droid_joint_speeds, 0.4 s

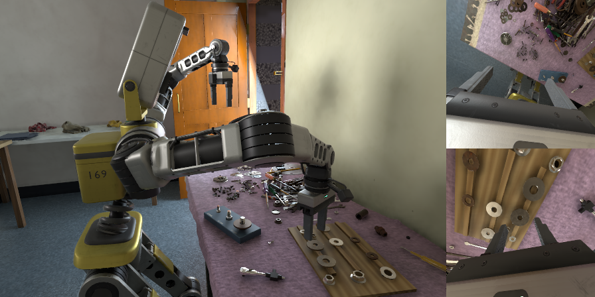R joints 112 39 -125 92 -73 70 -76, 484 -221 63, -1 0 -100, -86 -50 1, 56. L joints 157 51 -121 98 -47 110 -119, 340 271 373, 0 0 -100, 31 -95 0, 110. Torso joints 350. Base. Camera 119 -818 472, 19 95 -25, 98 -21 -4

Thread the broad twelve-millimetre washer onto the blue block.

[-0.08, -0.01, -0.01, -0.06, -0.01, -0.04, -0.03, 0.49, 0.00, 0.00, 0.00, 0.00, 0.00, 0.00, 0.00, 0.00, 0.000, 0.000, 0.000, 0.000]
